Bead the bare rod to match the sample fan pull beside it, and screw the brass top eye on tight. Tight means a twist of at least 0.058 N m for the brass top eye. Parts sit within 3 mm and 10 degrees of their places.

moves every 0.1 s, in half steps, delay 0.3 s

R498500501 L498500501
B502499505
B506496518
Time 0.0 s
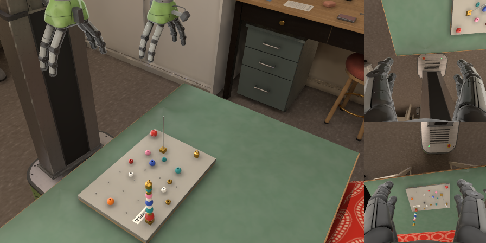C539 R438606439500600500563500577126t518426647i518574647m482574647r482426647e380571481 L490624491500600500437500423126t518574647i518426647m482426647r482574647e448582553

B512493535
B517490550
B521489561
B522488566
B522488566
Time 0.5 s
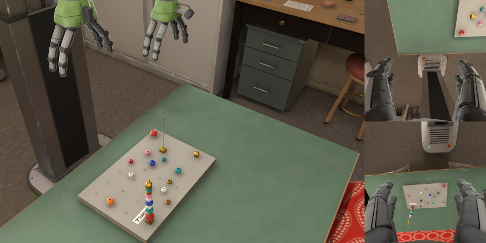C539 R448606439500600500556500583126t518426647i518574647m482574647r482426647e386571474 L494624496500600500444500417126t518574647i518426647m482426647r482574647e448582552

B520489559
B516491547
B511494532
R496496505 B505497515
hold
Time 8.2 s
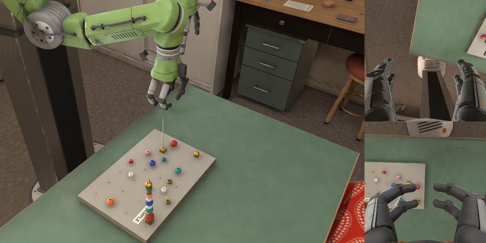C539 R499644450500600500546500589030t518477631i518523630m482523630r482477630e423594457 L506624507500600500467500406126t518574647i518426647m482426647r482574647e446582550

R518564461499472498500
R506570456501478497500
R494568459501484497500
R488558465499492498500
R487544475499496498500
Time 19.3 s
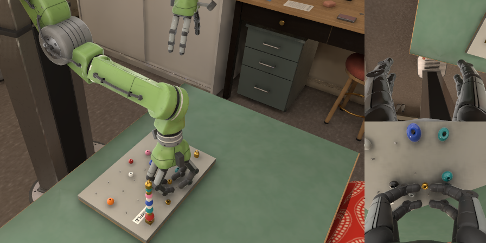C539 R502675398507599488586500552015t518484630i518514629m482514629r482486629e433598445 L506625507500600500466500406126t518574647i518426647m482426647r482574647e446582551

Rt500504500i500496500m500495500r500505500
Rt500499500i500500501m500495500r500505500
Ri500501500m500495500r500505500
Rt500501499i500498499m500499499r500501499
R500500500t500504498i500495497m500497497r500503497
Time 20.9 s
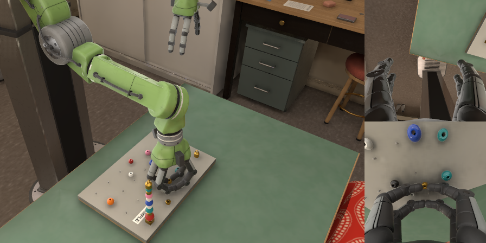C539 R502673398507599488586500552006t518489630i518511630m482506629r482494630e432598446 L506625507500600500466500406126t518574647i518426647m482426647r482574647e446582551

R489420554
R487420562
R486422568
R485426571
R486438565
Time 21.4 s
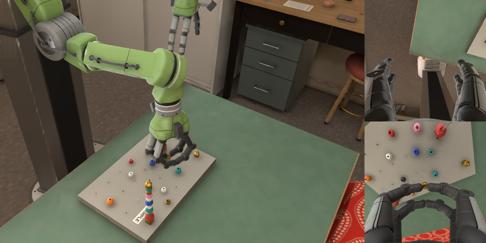C539 R500654407508599487586500552006t518489630i518511630m482506629r482494630e426597452 L506625507500600500466500406126t518574647i518426647m482426647r482574647e446582551

R488450560
R491468546
R494484532
R494496518
R497500507
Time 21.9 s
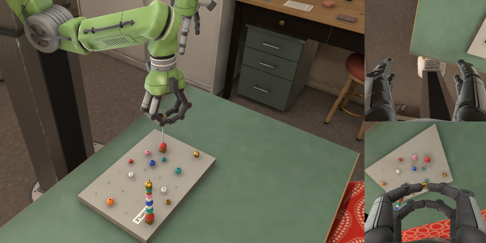C539 R496637424508599487586500552006t518489630i518511630m482506629r482494630e420595456 L506625507500600500466500406126t518574647i518426647m482426647r482574647e446582550

hold
hold
hold
hold
hold
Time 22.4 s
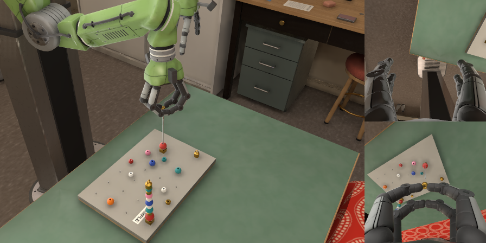C539 R496637427507599488586500552006t518489630i518511630m482506629r482494630e420595456 L506625507500600500467500406126t518574647i518426647m482426647r482574647e446582550

R498510504
R499522506
R499522503
R498518501
R498516501
R498520501
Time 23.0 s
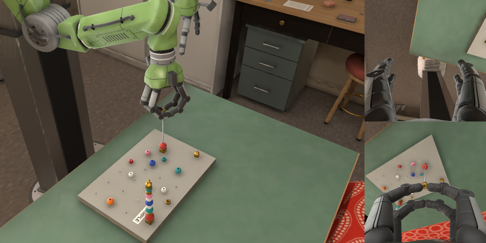C539 R496640428507599488586500552006t518489630i518511630m482506629r482494630e419596456 L506625507500600500466500406126t518574647i518426647m482426647r482574647e446582550

R498532501
R497548502
R497554502
R498554501
R498554501
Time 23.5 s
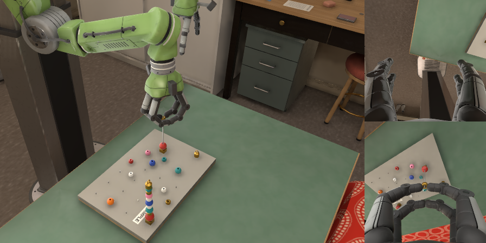C539 R496648428507599488586500552006t518489630i518511630m482506629r482494630e418598457 L506625507500600500466500406126t518574647i518426647m482426647r482574647e446582550

R497552502t500503499i500496498m500497499r500503499
R498536501t500501500i500499500m500499500r500501500
R498520501t500499500i500501500m500501500r500499500
R498508501t500498500
R498504501t500497500i500503500m500502500r500498500
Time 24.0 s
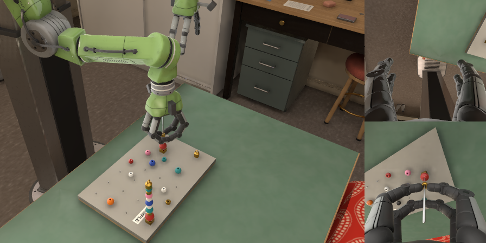C539 R496662428507599488586500552006t518489631i518511631m482506630r482493630e417600457 L506625507500600500467500406126t518574647i518426647m482426647r482574647e446582550

Rt500494500i500507500m500509500r500491500
Ri500506500m500509500r500491500
Rt500497500i500504500m500508501
Rr500496501
R498496501i500501500m500503501r500497501
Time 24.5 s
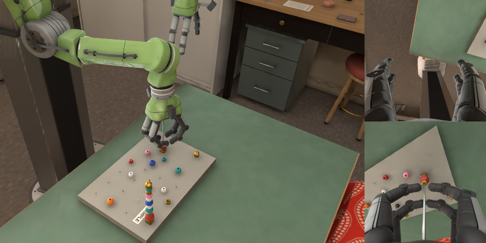C539 R496664428507599488586500552017t518483631i518516631m482513630r482487630e417600457 L506625507500600500466500406126t518574647i518426647m482426647r482574647e446582550

R498484501t500497500i500504500m500505500r500495500
R498470501m500504500r500496500
R498452501t500497500
R499436498i500501500
R508434483504504502500
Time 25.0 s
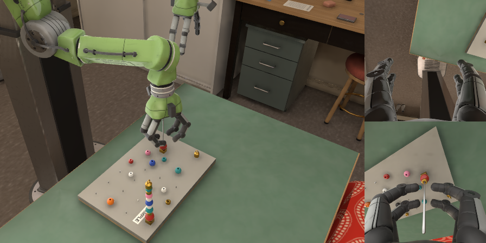C539 R496660428507599488586500552024t518480631i518520631m482520631r482480630e417600457 L506625507500600500467500406126t518574647i518426647m482426647r482574647e446582550

R517446466508510505500
R526486446509514506500
R532528433509514506500
R531554436510514505500
R526564444509514504500
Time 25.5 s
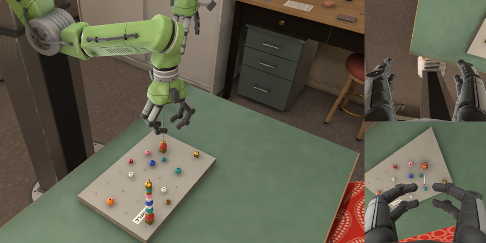C539 R499648421505600492589500547026t518479631i518521631m482521631r482479631e425597454 L506624507500600500467500406126t518574647i518426647m482426647r482574647e446582550

R520564457507512503500
R513558471504508500500
R505544485
R501532494499502498500
R500518500
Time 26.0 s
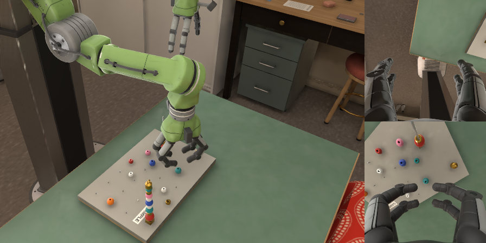C539 R506664408499600500593501537026t518479631i518521631m482521631r482479631e438596444 L506625507500600500467500406126t518574647i518426647m482426647r482574647e446582551

hold
hold
R498500501
hold
hold
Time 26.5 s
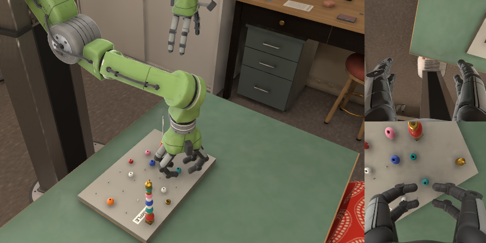C539 R506669407500600500593500536026t518479631i518521631m482521631r482479631e439596444 L506625507500600500466500406126t518574647i518426647m482426647r482574647e446582551

hold
R500510500
R500522500
R501528502
R499526503t500502500i500498500m500498500r500502500
R498518501t500503499i500497499m500496499r500503499
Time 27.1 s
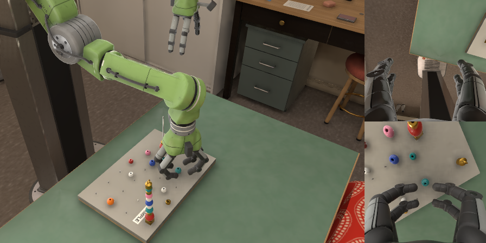C539 R506671407500600499593500536026t518479631i518521631m482521631r482479631e439596444 L506625507500600500467500406126t518574647i518426647m482426647r482574647e446582551

R498510501t500502500i500498500m500498500r500502500
Rt500502499i500497499m500497499r500503499
Rt500500501i500500501m500501500r500500501
Rt500501500i500498500m500498500r500502500
Rt500504501i500496501m500496501r500504501
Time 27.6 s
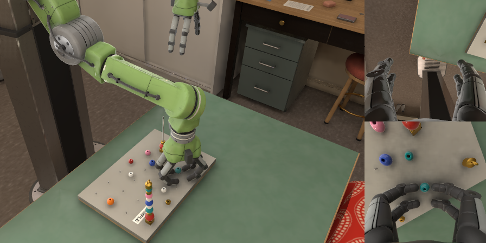C539 R506676407500600500593500536021t518482630i518518630m482518630r482482630e440596443 L506625507500600500466500406126t518574647i518426647m482426647r482574647e446582551

Rt500505500i500495500r500505500
Ri500495500m500495500r500505500
Rt500499499i500498499m500499499r500501499
Rt500501498i500495497m500497498r500503498
Rt500502498m500497498r500503498
Rt500504498i500494497m500496498r500504498
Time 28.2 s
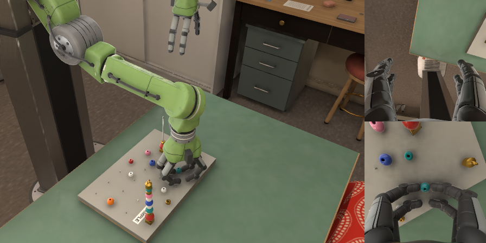C539 R506676407500600500593500536015t518485631i518515631m482513631r482487630e440596443 L506625507500600500466500406126t518574647i518426647m482426647r482574647e446582551

Ri500495498
Rm500497499
Rt500504499r500502500
Ri500495498r500501500
R498492501
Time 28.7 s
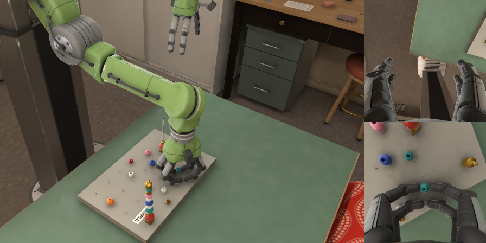C539 R506676407500600500593500536013t518485630i518514630m482509628r482491628e440596443 L506625507500600500466500406126t518574647i518426647m482426647r482574647e446582551

R498482501
R498464501i500495498m500501500r500499500
R498446501t500502499i500497499m500502501r500498501
R500422500
R498408504
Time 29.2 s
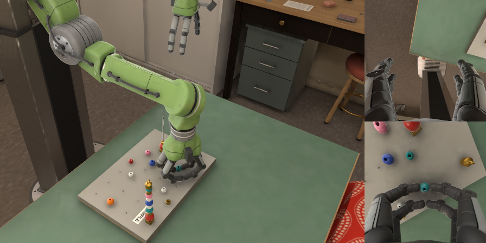C539 R506672407500600499593500536013t518485631i518514630m482508628r482492628e439596444 L506625507500600500466500406126t518574647i518426647m482426647r482574647e446582551

R488402519i500496498
R479404534t500503499i500495498r500501500
R473408547t500505498i500493497m500498499r500503499
R469410557m500497499
R465414562
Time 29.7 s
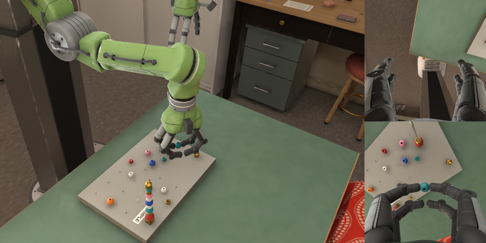C539 R504649410501600499593499536013t518485631i518514631m482510629r482490629e435594446 L506625507500600500467500406126t518574647i518426647m482426647r482574647e446582551

R465424562
R472460550e474474519 Le500502500
R480498536
R488522519t500504498m500500501
R496530505t500503499i500495499m500502502r500499501
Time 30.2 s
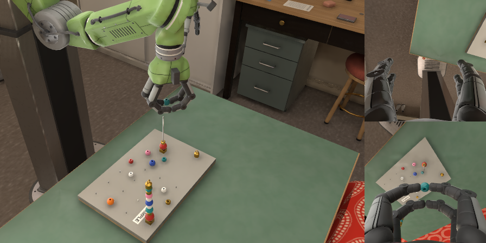C539 R496629425501600499593499536012t518486631i518514631m482507628r482492628e427590453 L506624507500600500466500406126t518574647i518426647m482426647r482574647e446582550

R500520500m500502501
R498508501i500495498
hold
R497498502
hold
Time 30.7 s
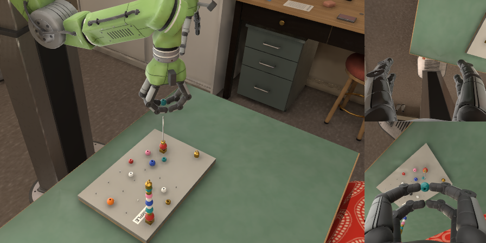C539 R495634427500600500593500536013t518486631i518514632m482509629r482492629e425591454 L507625507500600500466500406126t518574647i518426647m482426647r482574647e446582550

hold
hold
R500518500
R500536500
R498540501
R498534501
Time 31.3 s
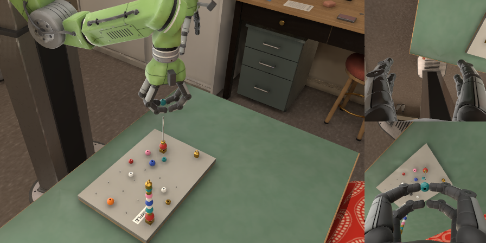C539 R495634427500600499593500536013t518485631i518514631m482509629r482492629e425592454 L506625507500600500466500406126t518574647i518426647m482426647r482574647e446582550

R498526501
R498524501503500501500
R498538501515500505500
R498554501527500509500
R497564499533500512500
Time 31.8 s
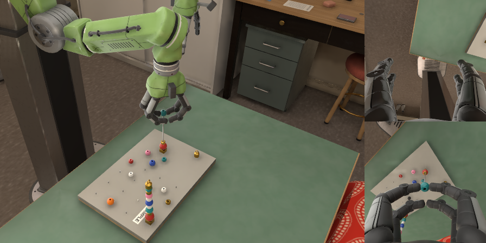C539 R495644427500600500593500536013t518485631i518514631m482509629r482492629e424595454 L506625507500600500466500406126t518574647i518426647m482426647r482574647e446582550

R497564499533500512500
R498560501520500506500i500494497m500499500
R498554501i500495498
R497538502t500501500i500498500
R497520502t500499500i500501500m500501500
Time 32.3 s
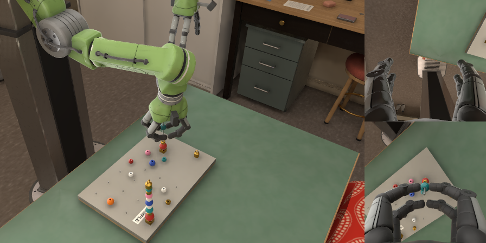C539 R495660428490596525593501536013t518485631i518514631m482509629r482492629e433595448 L507625507500600500467500406126t518574647i518426647m482426647r482574647e446582550

R498508501t500498500i500501500m500502500r500498500
R500504500i500502499m500503500r500497500
R498502501t500497499i500503499m500504500r500496500
R498500501t500495499i500506499m500508500r500492500
Rt500496500i500504500m500508501r500492501
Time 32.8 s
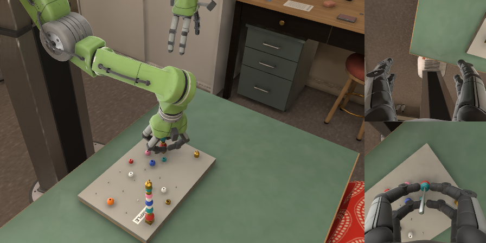C539 R495667428490596525593500536016t518484632i518515632m482510629r482491629e433596447 L506624507500600500466500406126t518574647i518426647m482426647r482574647e446582551

Rt500498500m500507501r500493501
Rm500504501r500496501
R498496501t500502500i500499500m500501501r500499501
R498484501
R501468497
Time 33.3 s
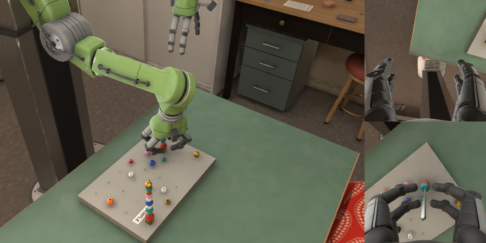C539 R495667428490596525593500536025t518479631i518520631m482518630r482482630e433597448 L506625507500600500466500406126t518574647i518426647m482426647r482574647e446582551

R510458478497500499500
R510458456494502499500
R486474436488504496500
R455494427480506494500
R432514432477508493500
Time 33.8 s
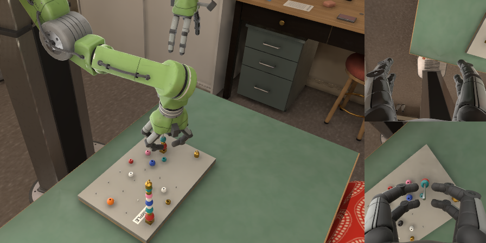C539 R496661425491597524593500536022t518481631i518519631m482519631r482481631e434595446 L506625507500600500466500406126t518574647i518426647m482426647r482574647e446582550

R422526443477508493500
R428532455480506494500
R439534467483504496500
R460530478487504498500
R475524487492502498500
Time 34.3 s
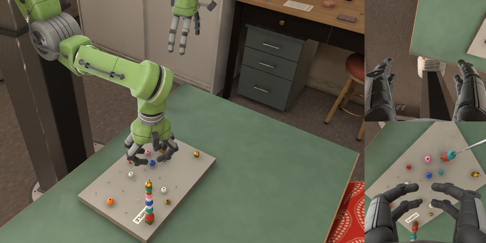C539 R482662407498600508595500530022t518481631i518519631m482519631r482481631e421598451 L506624507500600500466500406126t518574647i518426647m482426647r482574647e446582551

R488514496
R493508500
hold
hold
hold
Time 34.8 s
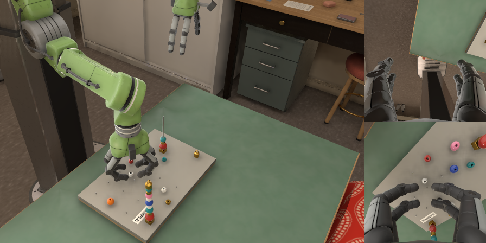C539 R474669402500600500596500528022t518481631i518519631m482519631r482481631e417599453 L506625507500600500467500406126t518574647i518426647m482426647r482574647e446582550

hold
R501510502
R501522502
R499528503
R498526501t500502500i500498500m500498500r500502500
R498518501t500502499i500496499m500497499r500503499
